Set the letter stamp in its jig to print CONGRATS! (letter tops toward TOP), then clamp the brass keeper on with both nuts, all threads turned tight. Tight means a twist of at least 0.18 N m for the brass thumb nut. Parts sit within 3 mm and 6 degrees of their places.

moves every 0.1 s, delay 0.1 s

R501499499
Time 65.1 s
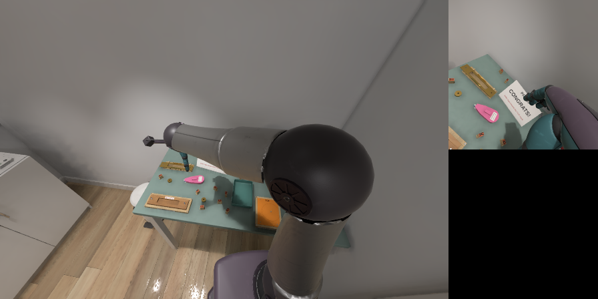C544 R462615364500600500496500600096t515488623i521606624m504606625r487607622l472604602e523528278 E498544

Rm500498500
Ri498500500m500481499r500489501l500498501
Ri496500500m500456485r500458494l502476507
Ri495500500m502445462r502436467l506446496
Rm502458456r503449447l507439468
Ri498500500m502482468r502476456l505460455
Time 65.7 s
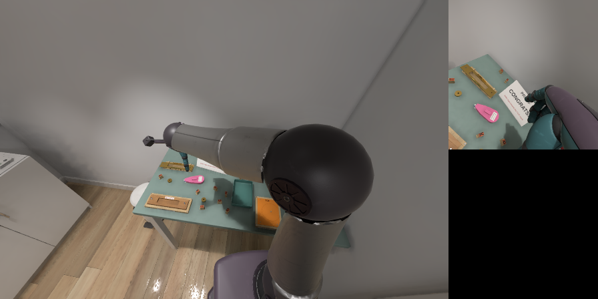C544 R462615364500600500496500600073t515488623i516605624m505548591r489543591l477550598e523528278 E498544

Rl501489465
Rm500499494l500501483
Rt500501500i500499500m500500496r500501495
R504503498500504500500t500511501i500489501l501500497
R508510497500510500500t500514501i500488501
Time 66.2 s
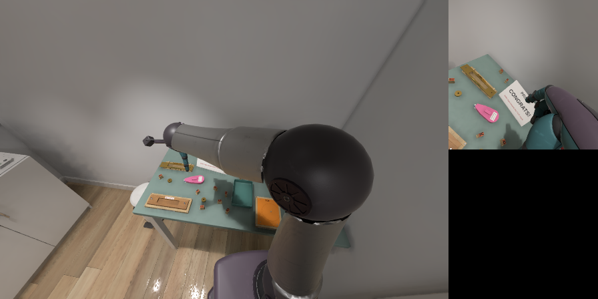C544 R462615364500600500496500600070t515489623i516604624m506544575r490540568l478539561e523528278 E498544

R516523495500522500500t500515501i500485501
R524537492500534500500t500513500i500486500
R532550490500545500500t500513500i500487500
R536558489500551500500t500513500i500488500
R538563489501554500500t500512500i500488500
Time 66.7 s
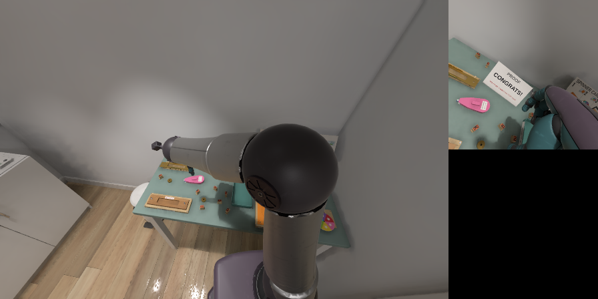C544 R472632361500600499545501589034t515513624i516579625m506544575r490540566l479539560e514530282 E498544

R538566489501555500500t500510500i500489500
R537568489500555499500t500509500i500495500
R537569489500554500500t500502500i499496500
R533567490500549500500t500503500
R529564491500541500500t500503499i500495499m500500499l500500499
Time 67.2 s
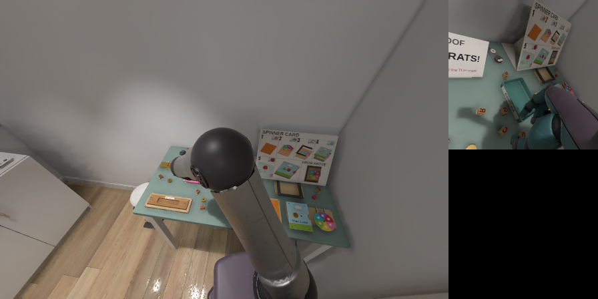C544 R488661357499600500595500530018t515523624i515569625m506544574r490540566l479539560e496543297 E498544

R521557493500530500500t501512497i502487497m500500497r500500497l500500498
R514550495500519500500t500504499i500495499m500500499r500500499l500500499
R507542497500509500500t501508498i501492498m500500498r500500498l500500498
R504537499t499494502i498508502m500500502r500500502l500500501
R502530499
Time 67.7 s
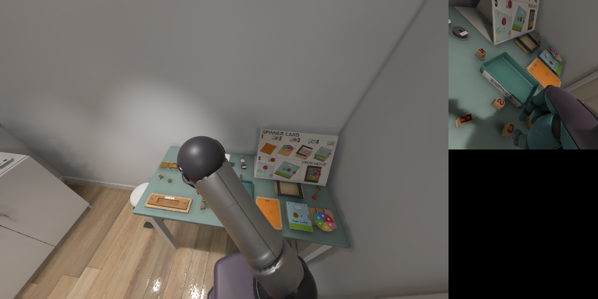C544 R494683355500600500600500501005t516532623i516561624m506544572r490540564l478539558e487557308 E498544

R501522500i499508502e494516511
R501513499
Ri500501500
hold
hold
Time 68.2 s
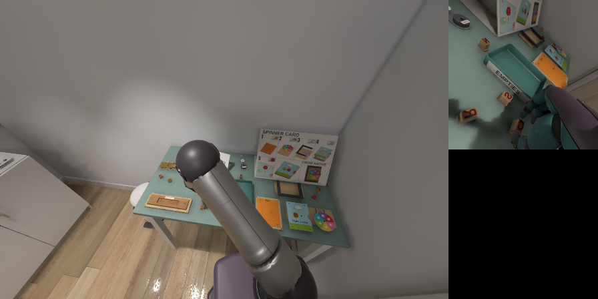C544 R494689355500600500600500501016t515525625i515568626m506544574r490540566l478539560e485561311 E498544

R500499499
hold
hold
hold
R501499498
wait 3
R501493499
R501486499
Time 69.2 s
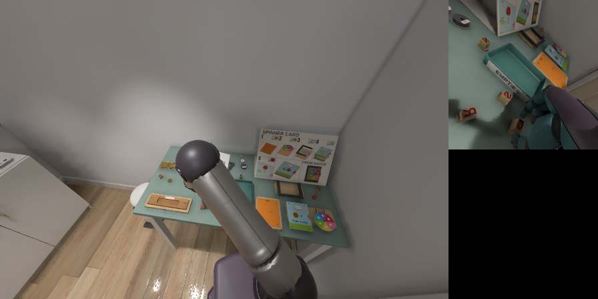C544 R493689355500600500600500501016t515525625i515568626m506544574r490540566l478539560e485561310 E498544

R501475499
R502469499
R502472500
R502482500
R501501499
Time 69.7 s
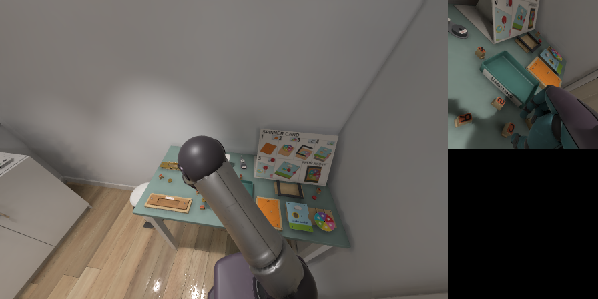C544 R494678355500600500600500502016t515525625i515568626m506544574r490540566l478539560e489554306 E498544

R501516499
R501527499
R501529499
R501524499500500500500
R501517499
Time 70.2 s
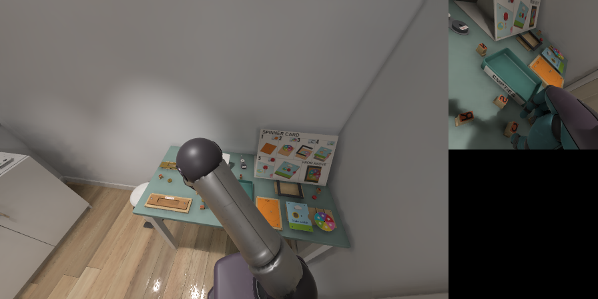C544 R494686355500600500600500501016t515525625i515568626m506544574r490540566l478539560e485560310 E498544

R501509499
hold
hold
hold
Rt500506500i500495500
hold
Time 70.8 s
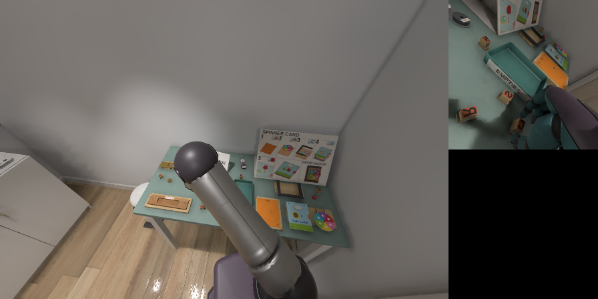C544 R494690355500600500600500501016t515525625i515568626m506544574r490540566l478539560e484562311 E498544

Rt500506500i500494500
Rt500505500i500494500
Rt500501500i500498500
Rt501505498i501495498m500500499r500500499
Rt501509497i502491497m500500497r500500497l501500498
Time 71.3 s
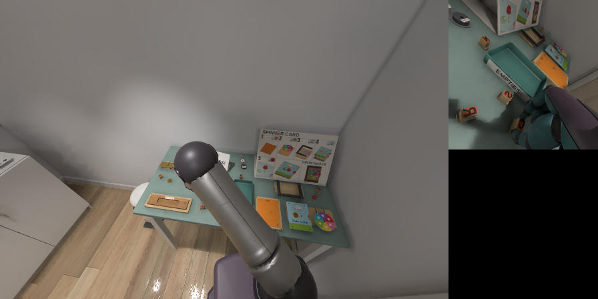C544 R494690355500600500600500501008t515530625i515563626m506544574r490540566l478539560e484562311 E498544

Rt501513496i502489496
Rt501512497m500500497r500500497l501501497
R501493500i501489497m500500497r500500497
R501486500m500500497r500500497l501500498
R500473499m500500497r500500497l500500498e512481493
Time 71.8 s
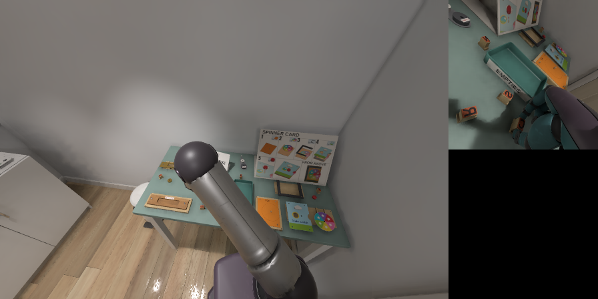C544 R494689355500600500600500502006t515532624i516562625m506544570r490540562l479540556e484562310 E498544

R498463499500498501500
R488457499500490501500m500500497r500501497l500500498
R476457499500481502500
R457463498499468504500m500500497r500501497l500501498
R443469498498459505500
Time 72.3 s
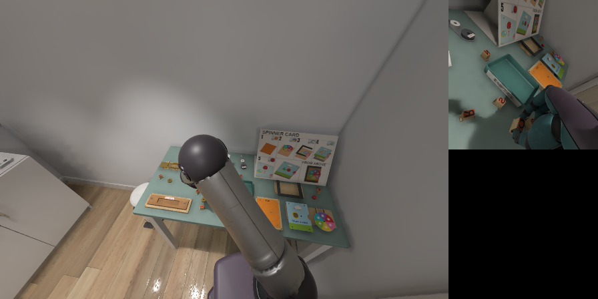C544 R488674355498600500599502515006t515532624i515562626m506544566r490541558l479540553e491550302 E498544

R433477498497451506500m500500497r500501498l500501498
R427483498497448506500
R426489498496446505500
R426495498496446505500m500501499r499502499l500501499
R432502498496450504500e499507511
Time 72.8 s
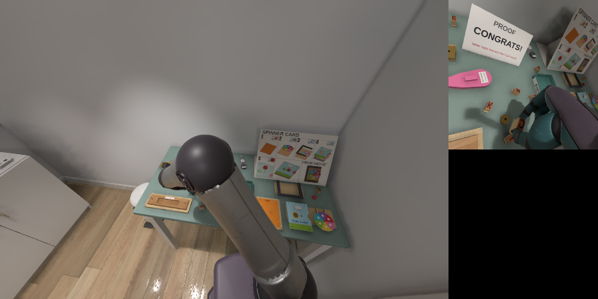C544 R459665354494599491563511577006t515532624i515562626m506544563r490542556l478541551e492546296 E498544

R441510498496457503500
R458520499497469502500
R473528499498481502500
R488534499499491502500
R496534499
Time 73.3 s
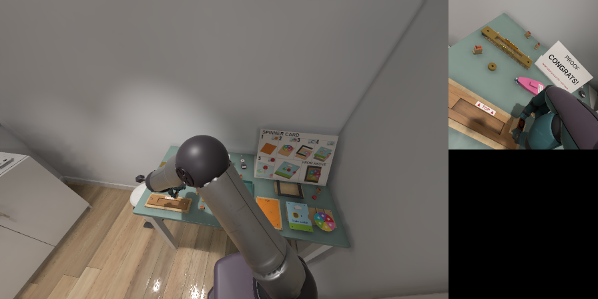C544 R438672354498599483516517597007t515532624i515562626m506545562r490543555l478542551e488552302 E498544

R500528499500499501500
R501520500
R501510500500500500500
R501504499
R501500499
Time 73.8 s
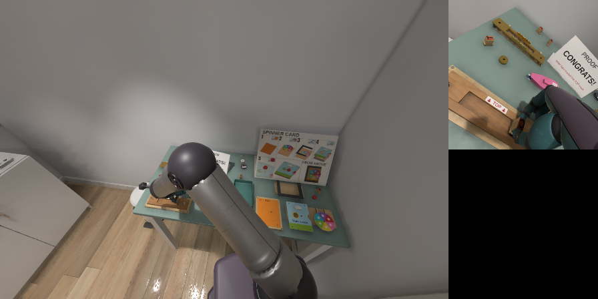C544 R437682354497598483514517597007t515532624i515562626m506545562r490543555l478542551e484557304 E498544

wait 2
R501501498501501500500
R502503497502501500500
R502504497
R502504498501501500500
R502503500
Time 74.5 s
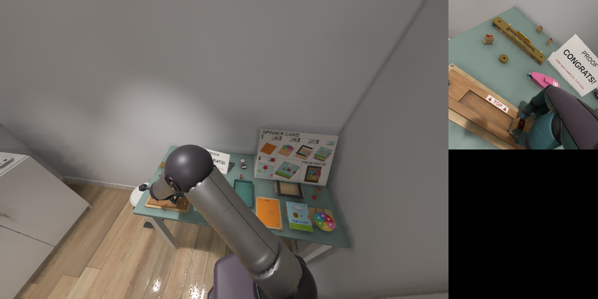C544 R438683353497599484515516598007t515532624i515562626m506545562r490543555l478542551e482558303 E498544

R501502501501500499500
R501502500505500499500
R501502497510500498500
R502503494513500498500
R502503493514500498500
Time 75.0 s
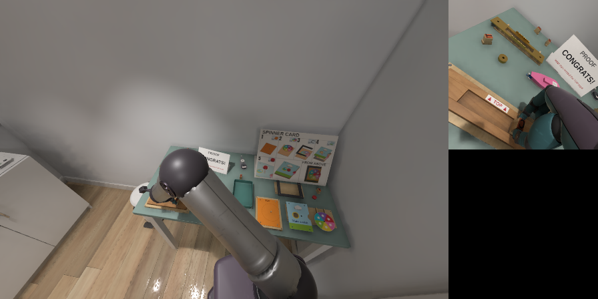C544 R438685353499600491516509598007t515532624i515562625m506545562r490543555l478542551e477559297 E498544

R502503495510500499500
R501502496
hold
hold
hold
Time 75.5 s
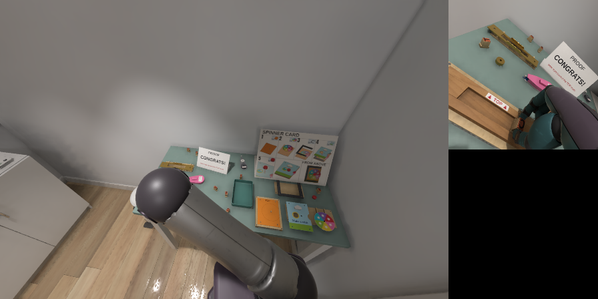C544 R438686352500600502516498599007t515532624i515562626m506545562r490543555l478542551e472561290 E498544

Rt501506498i501494498
Rt501500500i500499500
Rt500498500i500502500
Rt500496500i500504500
Rt500494500i500506500m500500502r500499502l500499501
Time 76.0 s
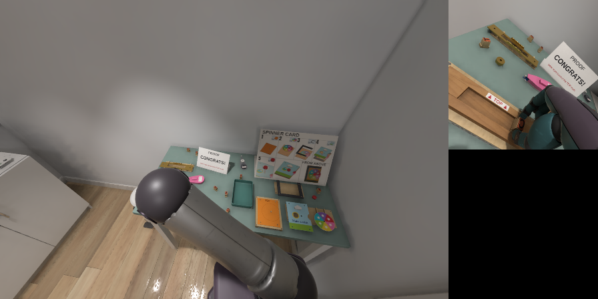C544 R438686352500600502516498599009t515530625i515564626m506545562r490543555l478542551e472561290 E498544

Ri500505500m500497504r501496504l501497503
Rt500497500m500499506r500499505l500499504
Ri500500499m500501507r500499503l501499506
Ri500499500m500500506r500500506l501499505
Rm500500505l500500503
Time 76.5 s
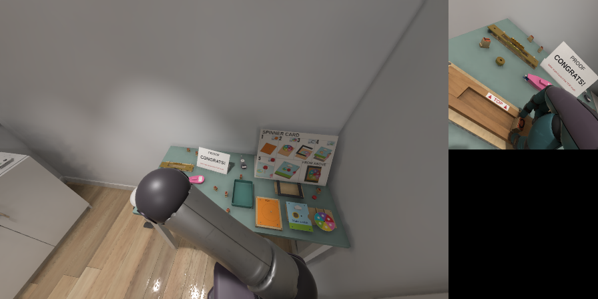C544 R438686352500600502516498599016t515525624i515569625m507544570r490541561l478539557e472561290 E498544

Rm500499504r500500505l500500502
Rt500501500r500500502l500500502
R501495500l501500501
R501489500l501500501
R504479499500501500500
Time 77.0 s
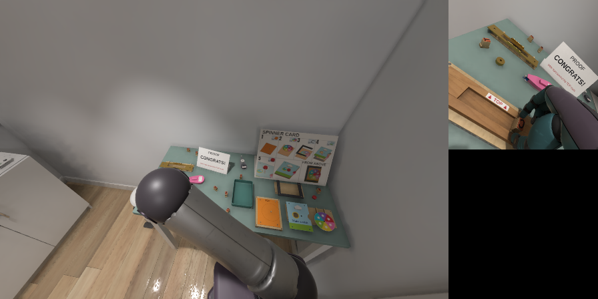C544 R438685352500600502516498599015t515526624i515568626m507543574r490540566l479539559e473560290 E498544

R509468498500502500500
R522463496500504500500
R539465494500507500500e531467493
R558472491500511500500
R571480489499514500500
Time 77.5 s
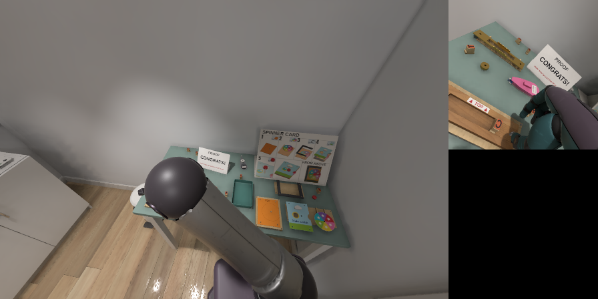C544 R449672351500600502523498597015t515526624i515568626m507543574r490540566l479539560e483548288 E498544

R578488488499516500500
R581494488499516500500
R582500487499516500500
R582506487499516500500
R578512488500516500500
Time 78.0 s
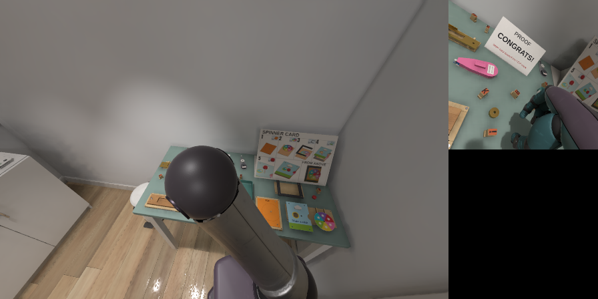C544 R483669346500600500545500589015t515526624i515568626m507543574r490540566l479539560e493540283 E498544

R569518490500514500500e492506505
R553524492500511500500
R535530494
R519534496
R508536498500501499500
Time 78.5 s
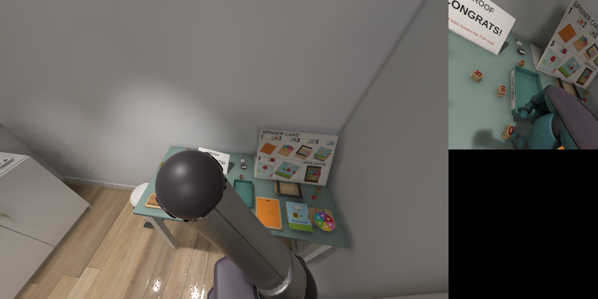C544 R504680343499600500558500582015t515526624i515568626m507543574r490540566l479539560e483547285 E498544

R503532499
R501524500
R501515499
hold
hold
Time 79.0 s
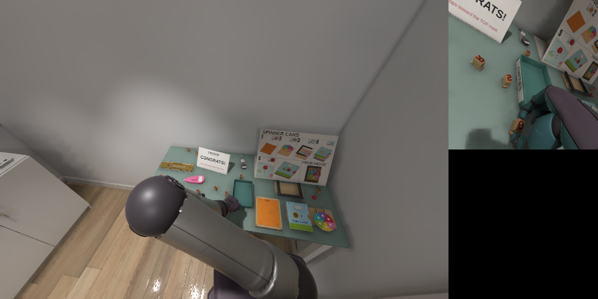C544 R504690343500600500558500581015t515526624i515568626m507543574r490540566l479539560e470560284 E498544

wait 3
Ri499501499
R502500499e494506493
Re493507492
hold
Ri500500501
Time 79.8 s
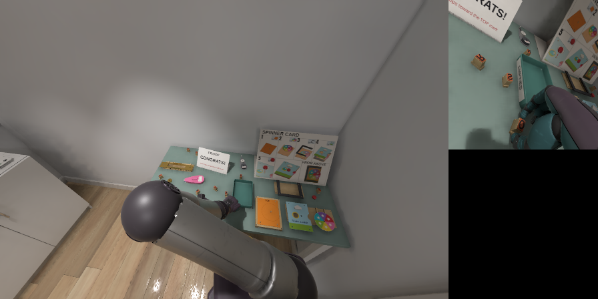C544 R505690343500600500558500581015t515526624i515568625m507543574r490540566l479539560e469562282 E498544

hold
hold
R501500500t500505500i501494500
Ri501493500
Rt500505500i500493500
Rt500504500i500494500
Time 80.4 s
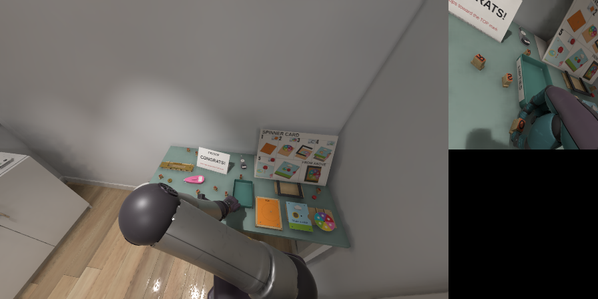C544 R504690343500600500558500581009t515530624i516563626m507543574r490540566l479539560e468562282 E498544

Rt500501499i500497499
Rt500505498i501493497m500500499r500500499l500500499
Rt501510497i502490496m500500497r500500497l500500497
Rt501512497i502489497
R501499499t501512497i502490497m500500497r500500497l501500497
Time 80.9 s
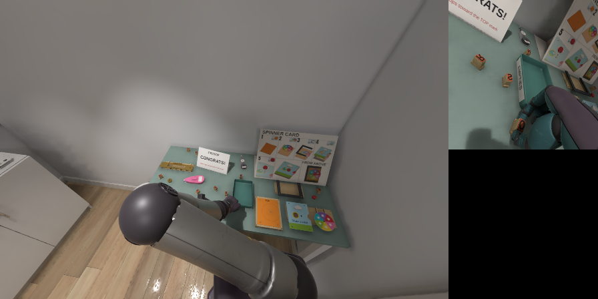C544 R504690343500600500558500581007t515530624i516560625m507543573r490540565l479539559e468562282 E498544

R502493499m500500497r500500497l501501498
R501486499m500500497l501501498
R501473500i501490497m500500497r500500497l500500498
R498464500
R489457501499498501500m500500497r500501497l500500498
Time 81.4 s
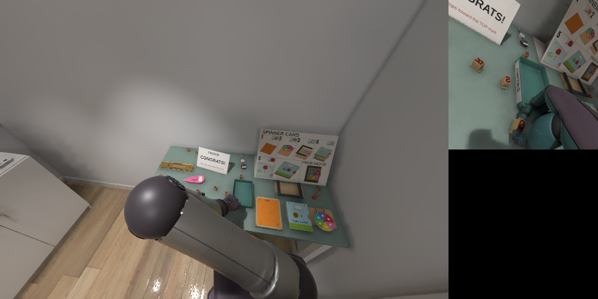C544 R504685343500600500558500581006t515530624i516561625m507544568r490540560l479540554e479551284 E498544

R476458503498495501500
R458463506497491502500m500500497r500501498l500501498
R443469509496489502500
R432476511496487503500m500501498r499501498
R427481512495486503500
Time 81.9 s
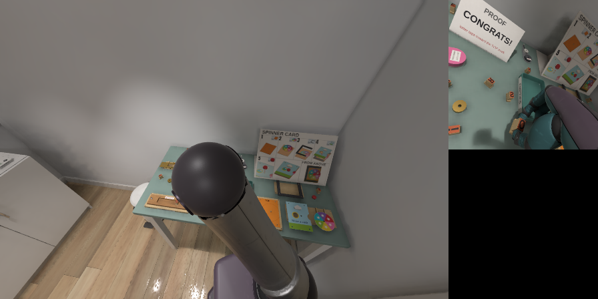C544 R489669345498600497550504587006t515531624i516561625m507544564r490541557l479541552e497538284 E498544

R425486513495485502500m500501498r499501499l500501499
R424490513495485502500
R423496513495484502500
R424500512495485503500
R430507511495486502500e481525528
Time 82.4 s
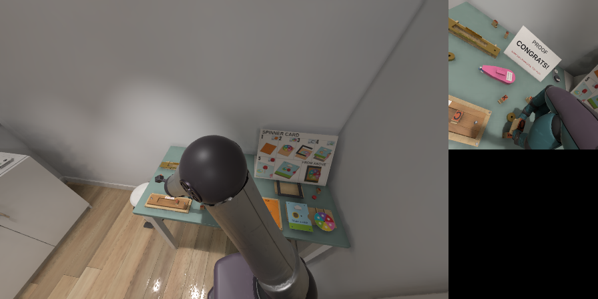C544 R456664351497599489529512595007t515531624i516561625m507545562r490542556l478542551e493543292 E498544

R440513510496488502500
R457523507497491501500
R474529504
R488534501499497501500
R496533500500499501500
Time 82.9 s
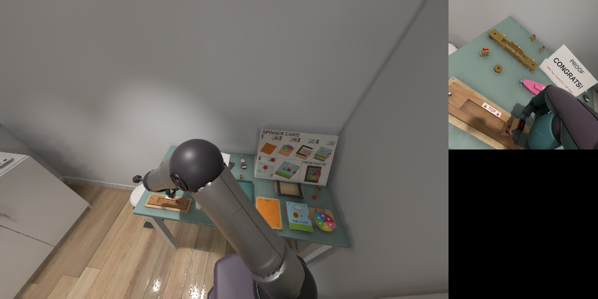C544 R436671354498599483516517597007t515531624i516561625m507545562r490542556l478542551e486552300 E498544

R500527500
R501519499
R501511499
hold
hold
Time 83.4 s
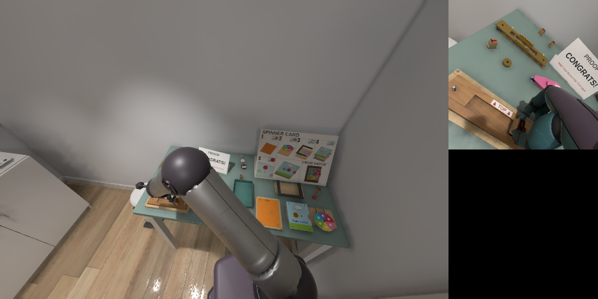C544 R434682354498598483515517597007t515531624i516561625m507545562r490542556l478542551e481558302 E498544

hold
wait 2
R501500498500501500500
R502502498500503499500
R502504498
R501504499
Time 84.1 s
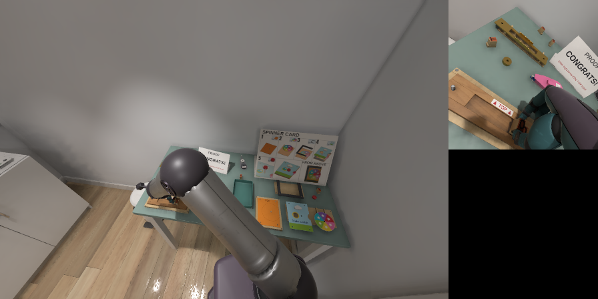C544 R434683354498598483517517597007t515531624i516561625m507545562r490542556l478542551e480559302 E498544

R501503501
R501502501
R501502500505500499500
R501502497509500499500
R502504494513500498500
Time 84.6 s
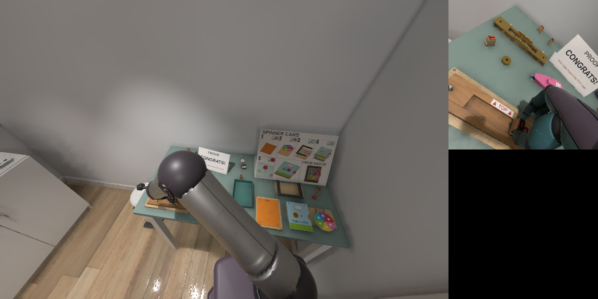C544 R434684354499599487518513598007t515530624i516560625m507545562r490542556l478542551e477560299 E498544

R503504493514500498500
R502503495
R501501496506500499500
R501500499502500500500
R501500499
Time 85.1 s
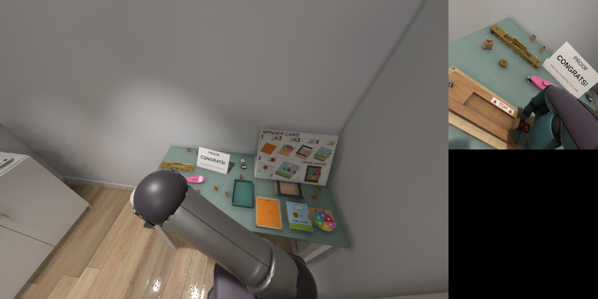C544 R435686353501600500518500598007t515530624i516561625m507545562r490542556l478542551e471563289 E498544

hold
hold
Rt501506499i501495499
Rt499500500i500499500
Rt500498500i500502500
Rt500496500i500504500
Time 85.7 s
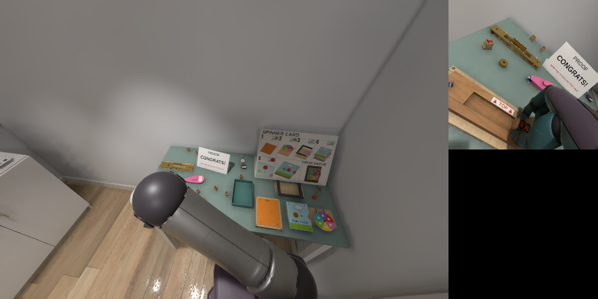C544 R435686353501600500518500598009t515529624i516562626m507545562r490542556l478542551e470563289 E498544

Rt500495500i499507500m500500502r500499502l500499501
Rm500499507r501497503l500500503
Rt500499500m499500507r500499506l500499503
Rm499499503r500499504l501498506
Ri500499500m500498504r500500503
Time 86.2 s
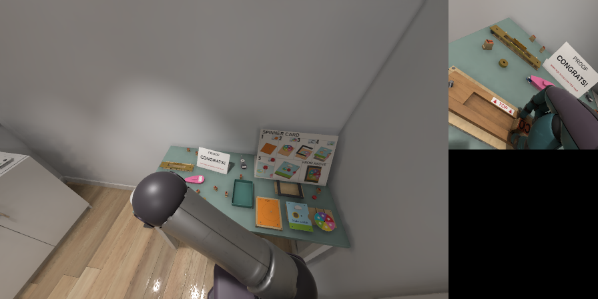C544 R435686353501600500518500598016t515525624i515569626m506544569r490540561l478540555e470563289 E498544

Rm500499504r500500502l500500503
Rm500499504r500500502l500500502
Rr500500502
R501495499m500501502r500500502
R501489499r500500502
R504478500l501500501
